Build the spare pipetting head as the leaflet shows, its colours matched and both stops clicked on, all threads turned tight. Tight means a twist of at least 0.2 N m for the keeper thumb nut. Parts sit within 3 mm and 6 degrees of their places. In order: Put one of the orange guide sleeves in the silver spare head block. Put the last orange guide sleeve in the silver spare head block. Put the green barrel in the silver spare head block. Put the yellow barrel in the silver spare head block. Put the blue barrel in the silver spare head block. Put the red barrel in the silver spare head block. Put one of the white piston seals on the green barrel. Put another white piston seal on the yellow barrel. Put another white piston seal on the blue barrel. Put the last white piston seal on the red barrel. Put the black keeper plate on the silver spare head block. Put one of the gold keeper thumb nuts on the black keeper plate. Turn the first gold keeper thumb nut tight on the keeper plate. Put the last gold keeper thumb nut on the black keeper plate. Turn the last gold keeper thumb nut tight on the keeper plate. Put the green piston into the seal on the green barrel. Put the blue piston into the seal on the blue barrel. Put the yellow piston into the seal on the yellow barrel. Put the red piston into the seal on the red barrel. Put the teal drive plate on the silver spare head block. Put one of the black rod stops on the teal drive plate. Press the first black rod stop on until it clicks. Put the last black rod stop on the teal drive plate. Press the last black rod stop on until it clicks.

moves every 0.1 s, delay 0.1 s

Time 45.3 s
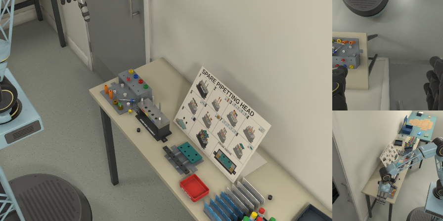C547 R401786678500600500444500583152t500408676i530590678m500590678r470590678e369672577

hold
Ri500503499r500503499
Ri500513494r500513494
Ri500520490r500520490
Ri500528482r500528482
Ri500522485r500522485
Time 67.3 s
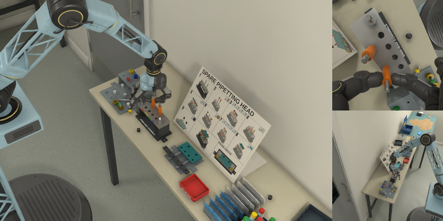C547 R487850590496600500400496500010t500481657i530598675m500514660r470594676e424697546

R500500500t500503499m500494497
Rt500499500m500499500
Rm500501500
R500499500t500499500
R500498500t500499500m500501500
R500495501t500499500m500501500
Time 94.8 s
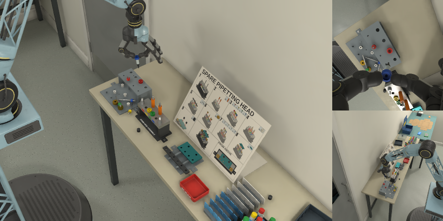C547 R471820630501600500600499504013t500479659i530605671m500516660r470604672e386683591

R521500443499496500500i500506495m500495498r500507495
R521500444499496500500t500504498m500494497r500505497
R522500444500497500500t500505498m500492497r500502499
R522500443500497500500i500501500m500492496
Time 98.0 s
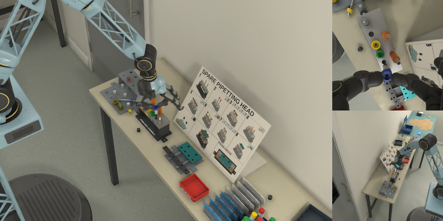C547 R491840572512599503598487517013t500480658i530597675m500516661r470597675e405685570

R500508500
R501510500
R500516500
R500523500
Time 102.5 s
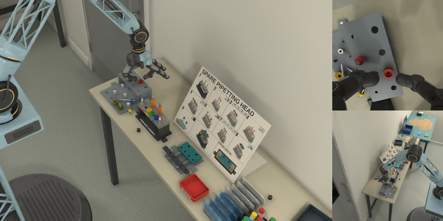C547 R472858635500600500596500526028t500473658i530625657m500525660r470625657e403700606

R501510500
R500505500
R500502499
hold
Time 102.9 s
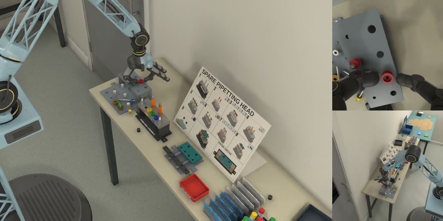C547 R472862635500600500596500526028t500473658i530625657m500525660r470625657e406702607

hold
Rt500501500m500498500
Rt500505500m500495500
hold
Rm500495500
Rt500503500m500495500
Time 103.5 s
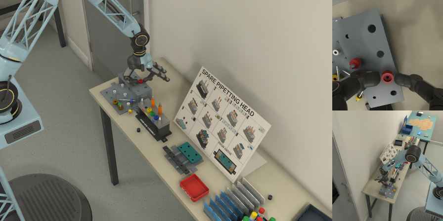C547 R472862635500600500596500526021t500476658i530625657m500521660r470625657e406702607

Rt500498500m500499500
Rt500504497i500496503m500491495r500497503
Rt500510494i500493506m500482489r500493506
R500500500t500515491i500493506m500476485r500493506
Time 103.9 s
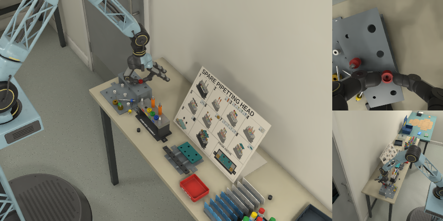C547 R472862635500600500596500526018t500477658i530624657m500518660r470624657e406702607

R500496500i500492506m500478487r500492506
R500490500t500516493i500492506m500476487r500492506
R500482500t500515493i500492506m500477487r500492506
R500472500i500492505r500492505
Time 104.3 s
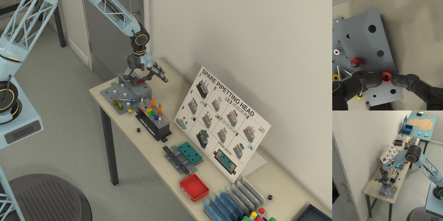C547 R472860635500600500596500526013t500479657i530615665m500515658r470615665e405702606

R500464500t500516490i500492505r500492505
R500459500i500492505r500492505
R501454500i500492505r500492505
R501451498i500492504r500493504
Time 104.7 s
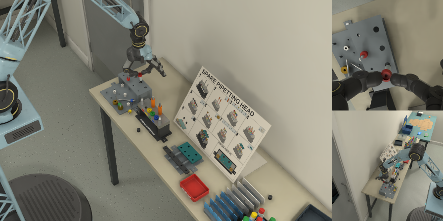C547 R472847635500600500596500526013t500479658i530606671m500515659r470606671e399695602

R502456487500497500500t500514491i500495502m500481489r500497502
R504466476499492500500t500512492m500484491r500499500
R506480466499486500500t500510494i500501499m500488494r500502499
R508489463500482500500t500508495i500504498m500491496r500504497
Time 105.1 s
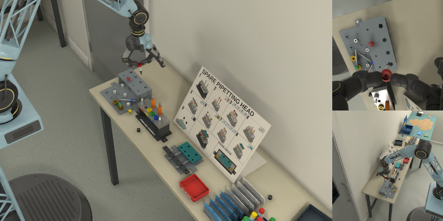C547 R473830630501600500595499531013t500479658i530598675m500515659r470600675e392687594

R508497458500480501500t500505496i500507497m500495498r500505497
R509499453499480501500t500503498i500509495m500499500r500507496
R509500452499480500500i500510494m500500501r500509495
R509500452500480500500i500509494m500499500r500509494e505495478
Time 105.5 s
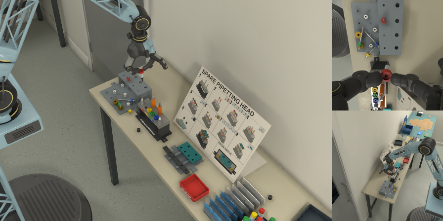C547 R476828614500600500584500555014t500479658i530605672m500515659r470605672e393683584

R508503455500480500500t500505498i500507495m500495498r500507495
R508507458499481500500m500494497
R507517465499484500500t500505498i500502499m500493497r500502499
R506525473500489500500t500505498m500492496r500499500
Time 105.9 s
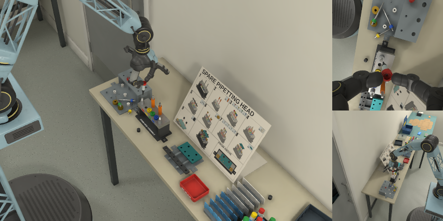C547 R478829596500600500565500576014t500480657i530613666m500517661r470614666e396682575

R503529484t500506498i500499501m500491496r500499501
R501524493t500506497m500490495r500501499
R500513499500500500500t500507497i500497502m500489495r500499501
R500505500m500487494r500499500
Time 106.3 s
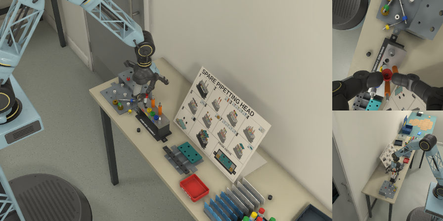C547 R480839588500600500558500582013t500480658i530613666m500517661r470614666e403685573

hold
Rt500508496i500498501m500486492r500498501
Ri500497502m500485491r500496502
R500500500501500499500
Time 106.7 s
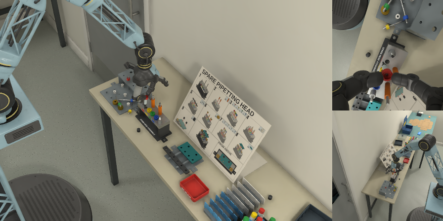C547 R480840588500600500557500582013t500480658i530611667m500517661r470613666e404686573

R500499499503500498500t500509495i500497502m500484490r500496503
R499499499506500496500
R498499499509500495500t500510494i500497501m500482489r500498502
R498499499509500495500
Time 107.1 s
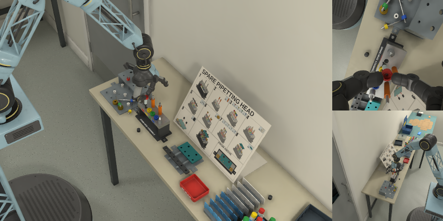C547 R480840588502600504557495582013t500480658i530608669m500517661r470609669e403684570

R499498499507500496500t500511494i500498501m500481488r500497502
R500499500505500497500
R500500500t500512493i500498502m500479487
hold
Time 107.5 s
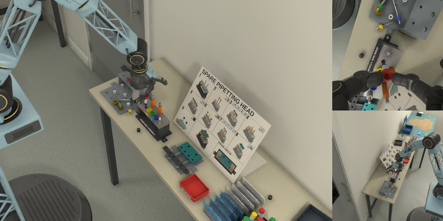C547 R480840588509599514557484581013t500480658i530606670m500517661r470606671e402682563

Rt500513493i500497502m500478486r500498501
hold
Rt500514492i500497501m500477484r500497501
R500503500
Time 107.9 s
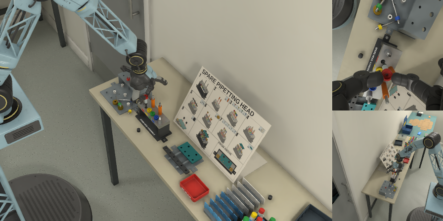C547 R480840588509599514557483581013t500480658i530603672m500517661r470604672e402682562

R500506501i500497501m500475484r500496502
R500508501
R500510500t500515491i500497502m500474482r500496502
R499516500
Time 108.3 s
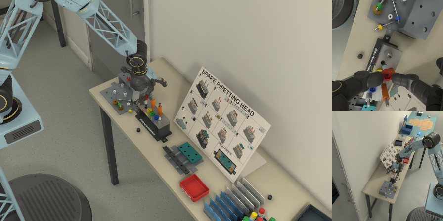C547 R480841588509599514557483581013t500480658i530600673m500517661r470601673e403683563

R500523500t500516490i500497502m500473481r500497501
R500526500
R500525500t500517490i500497501m500472480r500497501
R500518500
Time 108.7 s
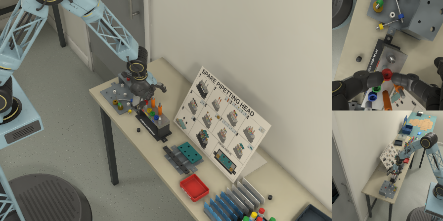C547 R480850588509599514557483581013t500480658i530597675m500517661r470597675e409687563

R500512500
R500505500
hold
hold
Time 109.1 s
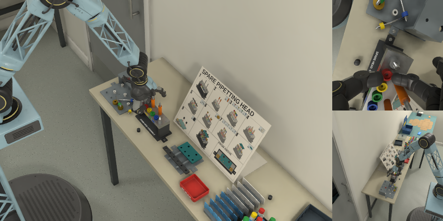C547 R480855588509599514557483581013t500480658i530595676m500517661r470595676e413690563

Rt500513493m500478486
Rt500504498m500492496
Rt500499500m500500501
Rm500501500
Rt500498500
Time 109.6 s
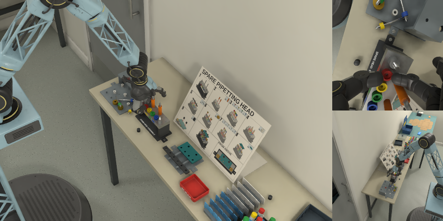C547 R480855588509599514557483581013t500480658i530595676m500517662r470595676e413690563

Rm500502500
Rt500496500i500502499m500504500r500502499
Rt500496500i500511494m500506499r500511495
Rt500497500i500517491m500504499r500516491
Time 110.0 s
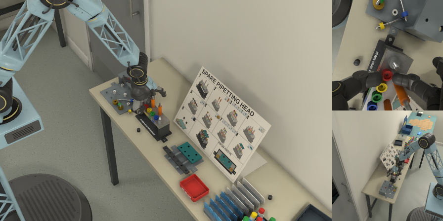C547 R480855588509599514557483581017t500478658i530595676m500519662r470595675e413690563

Ri500517490m500502499r500521488
R500499500i500515490r500518488
R499492501i500513490r500513490
R497484502500499500500i500510492r500506494
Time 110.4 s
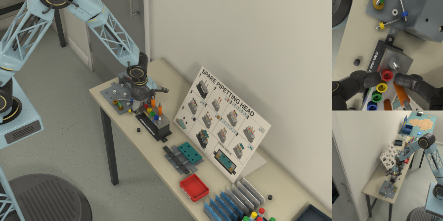C547 R480855588509599514557483581023t500476658i530613666m500522661r470618663e413690563

R491477509499493500500i500507494r500504496
R485476516498486500500i500504497
R476482526497478500500r500505496
R470491533497472499500r500505496
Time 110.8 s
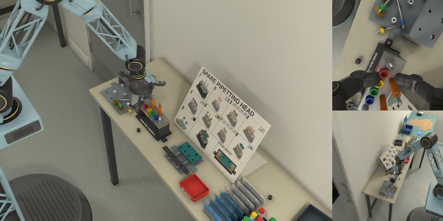C547 R476847591508599514549484586024t500475658i530624657m500522660r470620661e406685564

R466498537497468500500r500505496
R465499539496467500500
R464500538496467500500
R463500538496467500500
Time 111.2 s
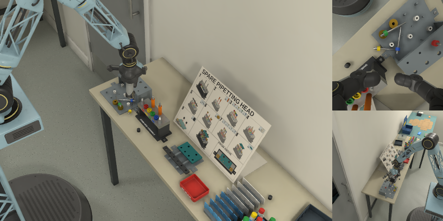C547 R464845605503599512510488599024t500475658i530625657m500522660r470624658e401683568

R465502538497468500500r500502498e492500518
R467504536497468500500
R470509533496468500500
R473515528496469500500
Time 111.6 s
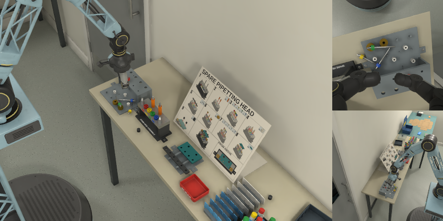C547 R450846621499600507465493593024t500475658i530625657m500522660r470623658e398683575

R477526524498477500500
R481536520499487500500
R487544513
R494545507
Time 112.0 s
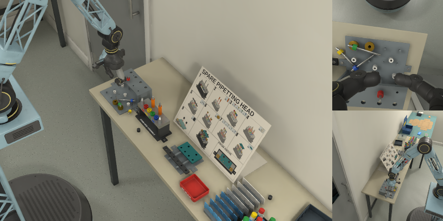C547 R441855631498600502436497577024t500475658i530625657m500522660r470623659e401688584

R498536502
R499524501
R500511500
hold
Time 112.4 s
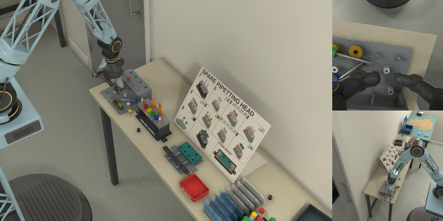C547 R439870633497600502436497577024t500475658i530625657m500522660r470623659e409697593

R501500499
hold
hold
R501505500t500504500m500496500r500502498
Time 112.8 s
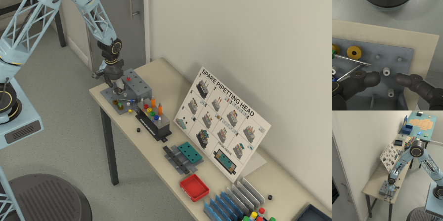C547 R439871633498600502436497577024t500475658i530625657m500522660r470623659e410697593

R502509500t500502499m500497498
R502511501t500506497i500495504m500489495r500499501
R501509500t500502500i500500499m500498500r500502498
R500506500t500501500i500501500m500498500
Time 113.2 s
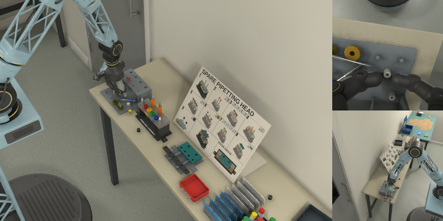C547 R440874633498600502436497577014t500479657i530622659m500516658r470622660e411699594

Rt500505498i500497503m500492497r500499500
R500500500t500501501i500502499m500501501r500503497
Rt500502500i500499501m500497500r500503497
Rt500499502i500502498m500506503r500508493
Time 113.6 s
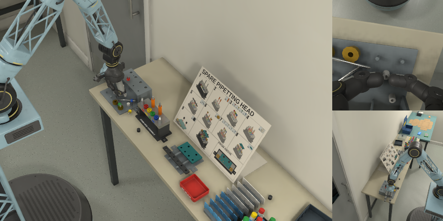C547 R440875633498600502436497577008t500481657i530623658m500513658r470619662e412700595

Rr500505496
Rt500503501i500502498m500499502r500504496
Rt500506500m500496501
Rr500501499
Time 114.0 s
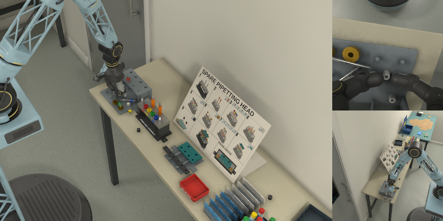C547 R440875633498600502436497577011t500482658i530624657m500516660r470624658e412700595

Rt500505500m500494500
Rt500500499i500499501m500497498r500500501
Rt500501498i500495504m500494496r500495504
R500499500i500493506r500493506
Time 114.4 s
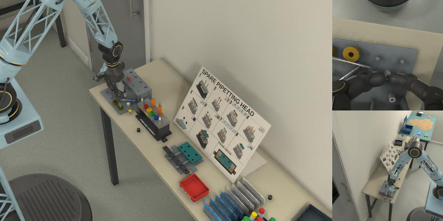C547 R440875633498600502436497577006t500484659i530624657m500513661r470625657e412700595

R500495500t500504498i500492506m500494497r500493506
R500486500t500505498i500492506m500494497r500496503
R500476500i500492506m500493497r500497502
R500463500t500506497i500492505m500492496r500496502
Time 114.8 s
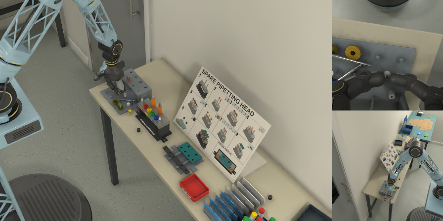C547 R440872633498600502436497577006t500484658i530615664m500513660r470614666e411699594

R500452500i500492505r500498502
R502445498500499500500i500492505
R505443494i500492505r500501499e469471470
R512449487500504500500i500492504e473476472
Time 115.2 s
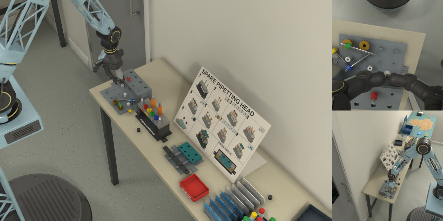C547 R440853632498600503435497576005t500484658i530606670m500513660r470609670e402688585

R521460477500512501500i500491504r500497502e480482475
R529473468499520501500i500493504r500495503e490489480
R535483462499528501500
R537491459499531500500
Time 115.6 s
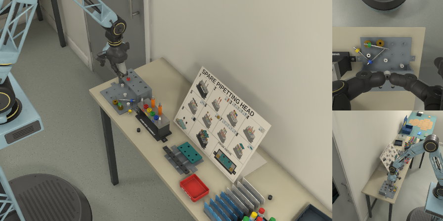C547 R448838623498600503451497587005t500484658i530597675m500513660r470605672e393680574

R539496457499530500500
R540499456499528500500i500499500r500498501
R540500456498528500500
R539500456498528500500
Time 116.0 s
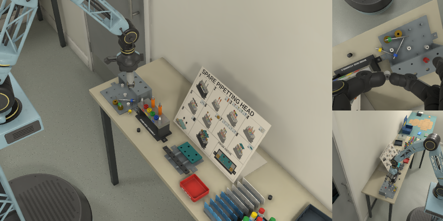C547 R464836605499600502490497600005t500484658i530595676m500513660r470603673e395680570

R539501457499528500500r500498501
R539503457499528499500
R538506458499529499500
R533516464499525500500r500498501
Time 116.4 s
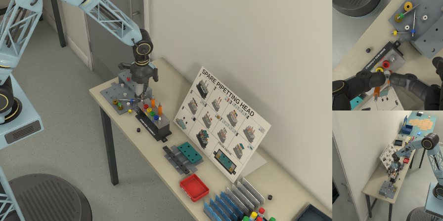C547 R479837588499600501530499595005t500484658i530595676m500513660r470601674e401683567

R525529472499517500500
R515536483499509500500
R507531493499503499500
R501519498m500492496r500498501
